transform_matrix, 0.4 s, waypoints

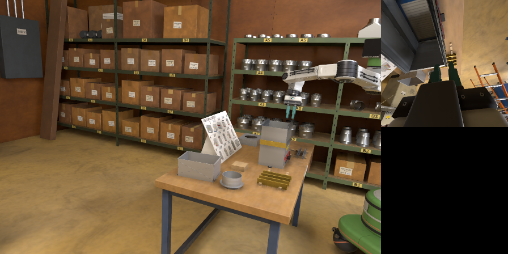R 772 -166 316, 24 24 -94, -70 71 0, 22. Base. Camera 1836 1217 604, -30 -93 -22, -95 29 4
matrix: -0.667 -0.704 0.243 0.772 -0.661 0.710 0.242 -0.166 -0.343 0.000 -0.939 0.316; gripper: 0.022
base: 0.000 0.000 0.000

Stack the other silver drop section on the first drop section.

matrix: -0.668 -0.704 0.242 0.772 -0.662 0.710 0.240 -0.166 -0.341 0.000 -0.940 0.315
base: 0.022 0.018 -0.021
